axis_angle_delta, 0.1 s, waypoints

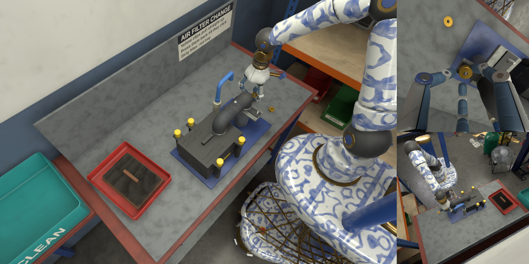R 457 -63 971, 0 1 -100, -1 100 1, 34, tips 0 -23 146, 28 9 148, -20 11 146. Base. Camera 161 576 1725, 36 -39 -85, -73 -69 1

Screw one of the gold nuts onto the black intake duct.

position: -0.7 0.1 0.0; rotation: -0.37 -0.13 -0.92 0.7; gripper: 2.9; thumb: 0.0 0.0 0.0; index: -0.8 0.1 -0.2; middle: 0.0 0.0 0.0
base: 0.0 0.0 0.0
